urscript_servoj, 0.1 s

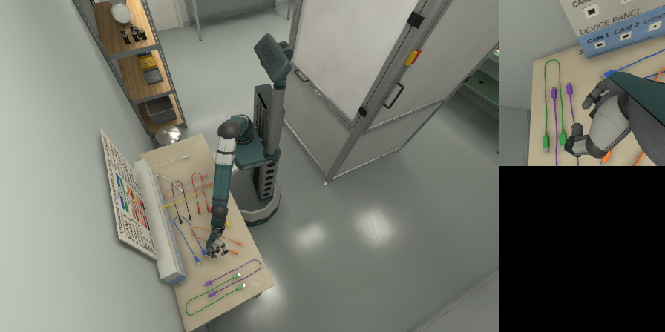R joints -63 43 93 5 104, 355 634 131, -24 82 -53, 79 -15 -59, 17, tips 17 25 106, 17 70 108, 7 43 74. Torso joints 621. Base. Camera 298 884 1283, -17 -51 -84, -96 30 1
servoj([-1.0949, 0.7500, 1.6184, 0.0878, 1.8164])
rq_move(210)
set_thumb([0.017, 0.025, 0.106])
set_index([0.017, 0.070, 0.108])
set_middle([0.007, 0.043, 0.074])
set_torso([0.621])
set_base([0.000, 0.000, 0.0000])

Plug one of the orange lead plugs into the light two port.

servoj([-1.0958, 0.7494, 1.6194, 0.0869, 1.8174])
rq_move(209)
set_thumb([0.016, 0.024, 0.106])
set_index([0.017, 0.070, 0.109])
set_base([0.019, 0.001, 0.0719])
